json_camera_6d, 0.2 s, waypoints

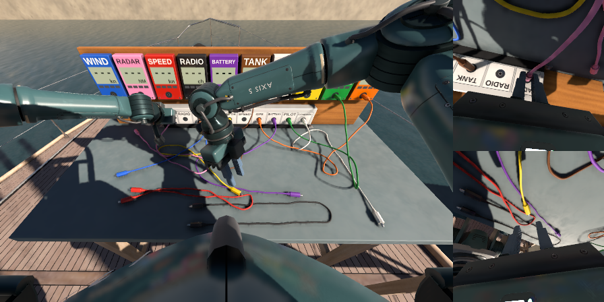R 24 67 438, 30 80 51, 58 -58 58, 31. L -228 -116 645, 0 -1 100, -100 -1 0, 13. Base. Head 0 46. Camera 441, 0 -70 -72
{"right": {"position": [0.024, 0.067, 0.438], "rotation": [-0.761, -0.123, 0.637, 0.576, -0.581, 0.575], "gripper": 0.031}, "left": {"position": [-0.228, -0.116, 0.645], "rotation": [-0.007, 1.000, 0.010, -1.000, -0.007, 0.002], "gripper": 0.013}, "base": [0.000, 0.000, 0.000], "head": [0.000, 0.801]}

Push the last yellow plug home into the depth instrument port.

{"right": {"position": [0.024, 0.067, 0.439], "rotation": [-0.761, -0.123, 0.637, 0.576, -0.580, 0.576], "gripper": 0.031}, "left": {"position": [-0.228, -0.122, 0.650], "rotation": [-0.007, 1.000, 0.020, -1.000, -0.007, 0.002], "gripper": 0.000}, "base": [0.000, 0.000, 0.000], "head": [-0.001, 0.801]}
